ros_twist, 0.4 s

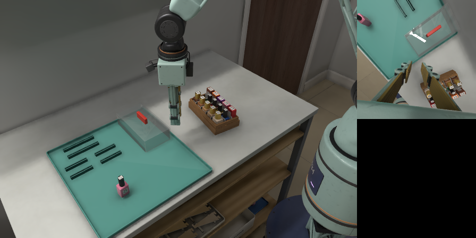R 660 -10 133, -1 -2 -100, 4 -100 2, 36. Base. Camera 528 831 827, 11 -76 -64, -99 -13 -2

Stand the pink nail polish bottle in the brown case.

twist: {linear: {x: 0.135, y: 0.248, z: 0.001}, angular: {x: 0.00, y: 0.01, z: -0.71}}
gripper: {position: 0.036}
cmd_vel: {linear: {x: 0.000, y: 0.000}, angular: {z: 0.000}}
